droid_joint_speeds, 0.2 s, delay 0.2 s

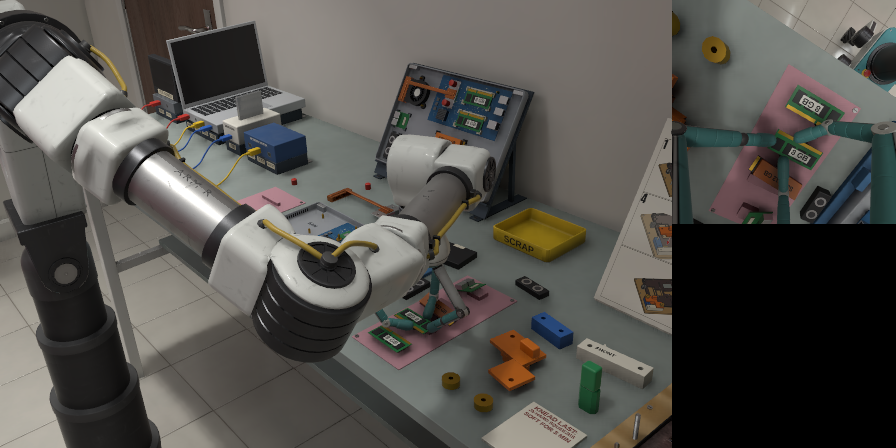R joints 34 57 -43 100 -117 91 114, 456 -306 -11, -1 0 -100, -11 99 0, 27, tips 0 -18 166, 19 10 167, -18 10 167. Torso joints 428. Base. Camera -90 -1066 680, 42 78 -46, 86 -51 -8

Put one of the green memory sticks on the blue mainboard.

[0.25, -0.13, -0.16, 0.09, -0.01, 0.15, -0.83, 0.93, 0.000, 0.000, 0.000, 0.000, 0.000, 0.000, 0.000, 0.000, 0.000, 0.000, 0.000, 0.000, 0.00]
